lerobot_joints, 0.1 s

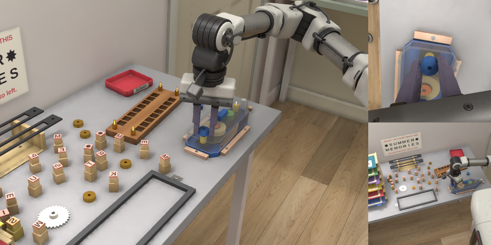R joints 30 97 -76 122 -76 98 -30, 576 210 57, 0 0 -100, 83 55 0, 23. Torso joints 486. Camera 60 888 602, 55 -65 -53, -74 -67 5
{"j1.pos": 29.8, "j2.pos": 97.4, "j3.pos": -75.8, "j4.pos": 121.7, "j5.pos": -76.0, "j6.pos": 97.9, "j7.pos": -29.7, "grip.pos": 21, "t1.pos": 486.4}

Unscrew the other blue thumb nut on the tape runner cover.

{"j1.pos": 29.6, "j2.pos": 96.7, "j3.pos": -75.7, "j4.pos": 121.7, "j5.pos": -76.5, "j6.pos": 98.4, "j7.pos": -57.6, "grip.pos": 14, "t1.pos": 487.0}
